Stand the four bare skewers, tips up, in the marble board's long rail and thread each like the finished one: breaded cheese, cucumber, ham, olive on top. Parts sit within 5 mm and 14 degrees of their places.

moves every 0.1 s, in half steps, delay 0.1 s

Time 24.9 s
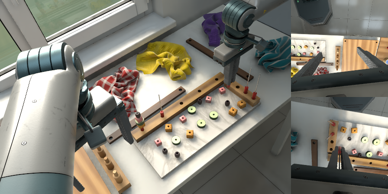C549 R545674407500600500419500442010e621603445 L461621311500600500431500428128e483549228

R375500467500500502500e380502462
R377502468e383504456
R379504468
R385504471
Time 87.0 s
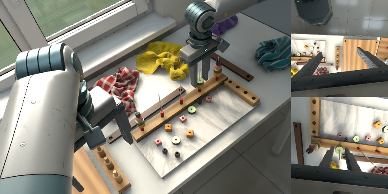C549 R522673410500600500419500441039e602602440 L460621311500600500431500428128e483549228

R527466465500496502500e512474500
R537452450502490502500
R547442438503480504500
R551444434507472507500
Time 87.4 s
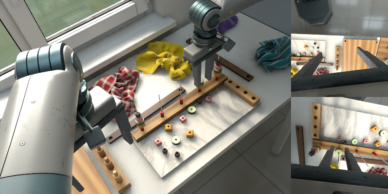C549 R525668405499600500420499440039e604599440 L460621311500600500431500428128e483549228

R546466444507472507500
R536496460505472507500
R515536490505472507500
R498566514505468507497
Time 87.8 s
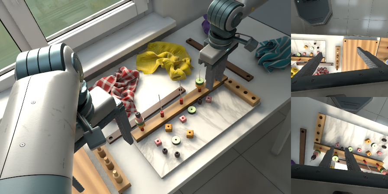C549 R532662396494600504430499428039e607594440 L461621310500600500431500428128e483549228

R486584530507466507500e506554515
R481584534507468509500e506556513
R484568526507474509497e509544511
R492548517505480507500
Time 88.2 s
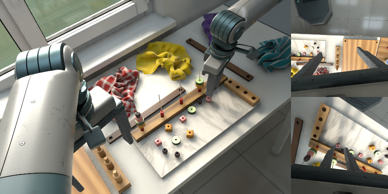C549 R531674399490599506445499417036e609602442 L460621311500600500431500428128e483549228

R497526508503488504497
hold
hold
R502498500
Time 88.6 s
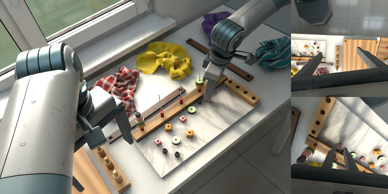C549 R529681401486599507453500412030e610606443 L461621311500600500431500428128e483549228

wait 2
R502512500
R502528500
R502540500
R502542500500500500497
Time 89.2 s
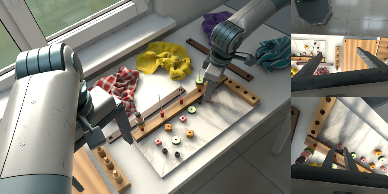C549 R529683401486599507453500412030e610607443 L460621310500600500431500428128e483549228

R502532498
R502520498500500500497
R502510498
R502504498500500500497
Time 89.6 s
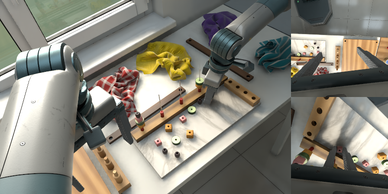C549 R529689401486599507453500412024e609611443 L460621311500600500431500428128e483549228

R502500500
R502498500500500500497
hold
R502498500500500500497
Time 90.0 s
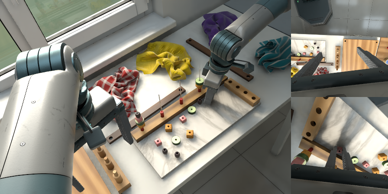C549 R529689401486599507453500412019e609611443 L460621311500600500431500428128e483549228

hold
R502496500
R502486498
R502472498
R502444500500508500500
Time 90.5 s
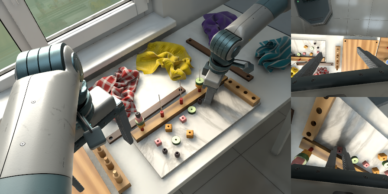C549 R529689402487599507453500412018e609611443 L460621311500600500431500428128e483549228

R502418500500516500500
R499392504502526500500e499434490
R497378508502534500500e494422483
R490372513500540500500e494420481
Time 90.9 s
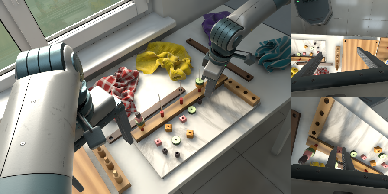C549 R529677402487599508446500416018e609604443 L460621311500600500431500428128e483549228

R483372518500544500500e491426479
R476384527500542500500e485434476
R471400535500538500500
R473428535500528500500
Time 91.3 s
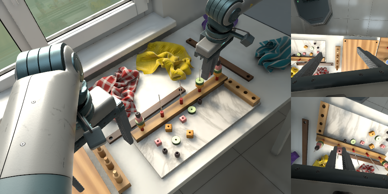C549 R527657405489599511428500431018e608591439 L460621310500600500431500428128e483549228

R478456527500520500500
R487478519
hold
hold
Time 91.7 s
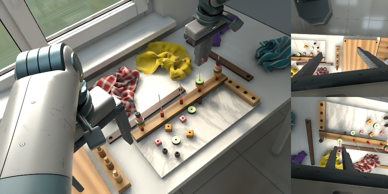C549 R522647410491599512419500441018e606586437 L460621311500600500431500428128e483549228

hold
R502510498
R502524498
R502536500
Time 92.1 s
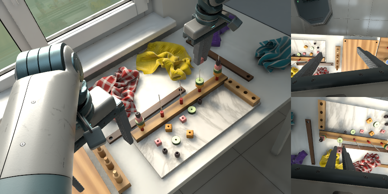C549 R522648410491599512419500442018e606586437 L460621310500600500431500428128e483549228

R502542500
R502550500
R502558498
R502568500
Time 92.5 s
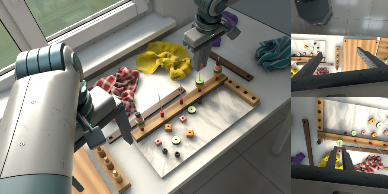C549 R522655410491599512419500442018e605590438 L460621311500600500431500428128e483549228

R502572498
R502562500e495534507
R504546499e496520503
R502524500e498510502
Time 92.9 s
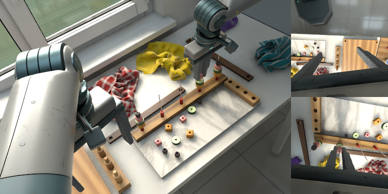C549 R522667410491599512419500442018e604597439 L460621311500600500431500428128e483549228

R504510499500500500512
hold
R502500500
hold
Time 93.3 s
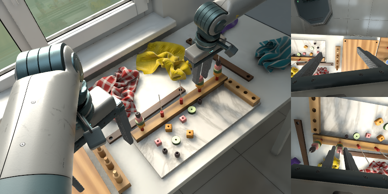C549 R522669410491599513419500442030e604597439 L460621310500600500431500428128e483549228

hold
hold
R507494491
R515492482
R525486467
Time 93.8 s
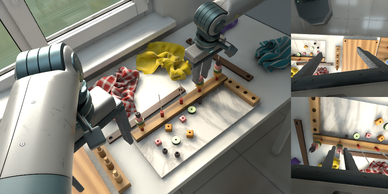C549 R522669409491599512419500442030e604597439 L460621311500600500431500428128e483549228

R528488455
R517506452
R500530456500500500497
R484554468
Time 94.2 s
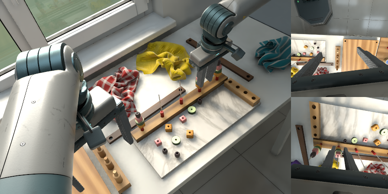C549 R526668404491599513419500442030e604596439 L461621310500600500431500428128e483549228

R477566477
R481560489500500502500
R489544494
R496524497
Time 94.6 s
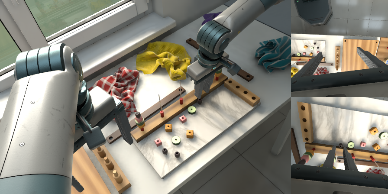C549 R522678399491599513419500442027e598602438 L460621311500600500431500428128e483549228

hold
hold
hold
hold
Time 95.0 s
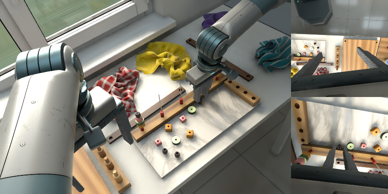C549 R521681399490599513419500442027e597604438 L460621310500600500431500428128e483549228

R504512501
R504528501
R504540501
R504540501500500500497e492520499
R502530498
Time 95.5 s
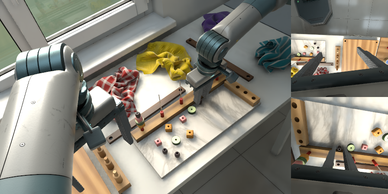C549 R522685399491599513419500442027e597606438 L460621310500600500431500428128e483549228

R502520498500500500497
hold
R502502500500500500497
hold
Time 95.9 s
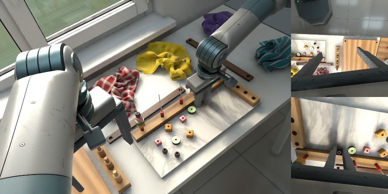C549 R522689399491599513419500442021e597608438 L460621310500600500431500428128e483549228

R502498500500500500497
hold
R502496500502500500497
R502486500
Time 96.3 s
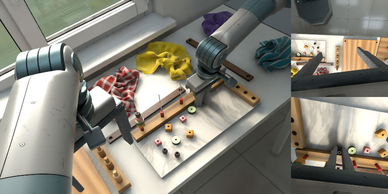C549 R522689399491599513419500442016e597608438 L460621311500600500431500428128e483549228

R502470498
R502442498
R502414500
R504390503
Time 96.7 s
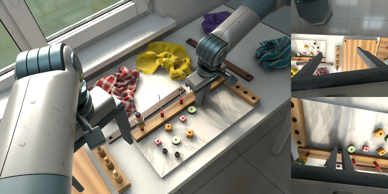C549 R521685399491599513419500442016e597605438 L460621311500600500431500428128e483549228

R503376504
R505368511e519430490
R504368519e522430489
R506380533e527442494
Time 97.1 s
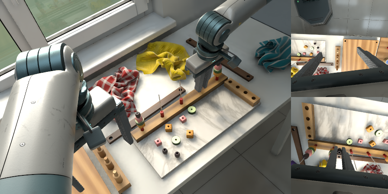C549 R522666400491599513419500442016e599595437 L460621310500600500431500428128e483549228

R506400545e529458498
R508432547e526476501
R509464541e520490505
R506486527
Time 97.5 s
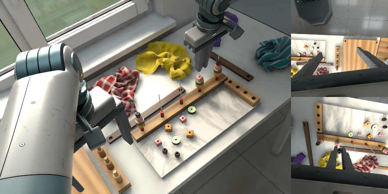C549 R522648406491599513419500442016e604586436 L460621310500600500431500428128e483549228

R504494513500500500500
R501498504
hold
hold
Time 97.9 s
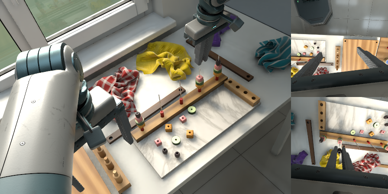C549 R523647409491599513419500442016e606586437 L460621311500600500431500428128e483549228

hold
R502510498
R502522498
R502534498
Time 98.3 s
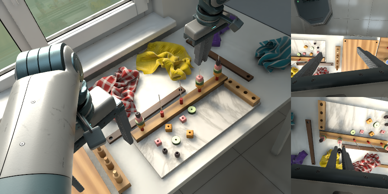C549 R522648409491599513419500442016e606586437 L460621310500600500431500428128e483549228

R502540500
R502546498
R504550499
R504552499
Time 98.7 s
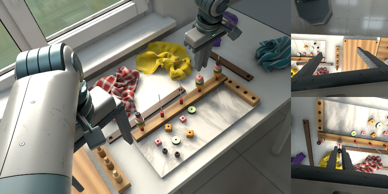C549 R522656409491599513419500442016e605591438 L460621311500600500431500428128e483549228

R502552500
R502542500
R502530500
hold
